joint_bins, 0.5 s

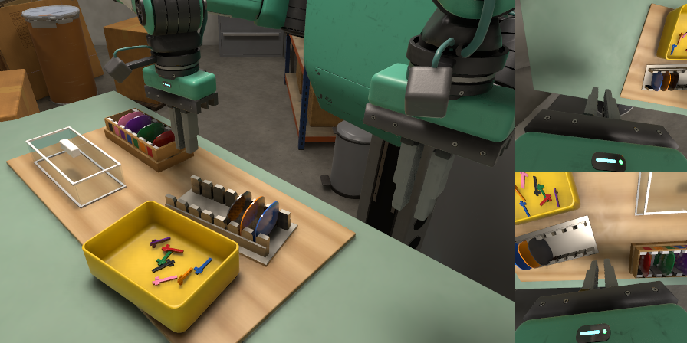R joints 103 24 -92 106 -78 89 -116, 509 -25 958, 0 2 -100, 31 -95 -1, 12. L joints 121 69 -98 123 111 -102 66, 435 336 1036, -1 1 -100, 20 -98 -1, 12. Torso joints 524. Camera 732 488 1267, -48 -68 -56, -82 58 0

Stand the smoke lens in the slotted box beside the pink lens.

125 73 131 90 126 129 134 28 128 128 128 128 128 128 128 29 128
